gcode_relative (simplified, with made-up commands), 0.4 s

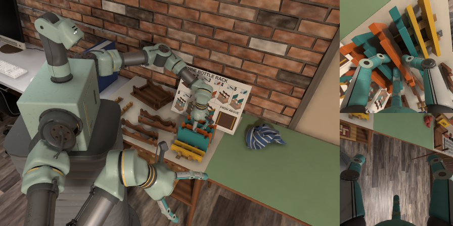R 408 -308 397, 61 26 -75, 56 -81 18, 142, tips 0 -82 147, 71 41 147, -71 41 147. L 566 250 106, 0 0 -100, -50 -87 0, 28, tips 0 22 146, 19 -11 146, -19 -11 146. Base. Camera 323 -710 1020, 7 76 -64, 100 -4 6

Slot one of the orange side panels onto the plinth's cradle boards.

T2 G91 G1 X0.0 Y-0.8 Z-0.1 A0.0 B0.0 C0.0 S7.3
T2 M100 (thumb) 0.0 -9.0 0.2
T2 M100 (index) -7.3 4.2 0.1
T2 M100 (middle) 7.2 3.8 0.0
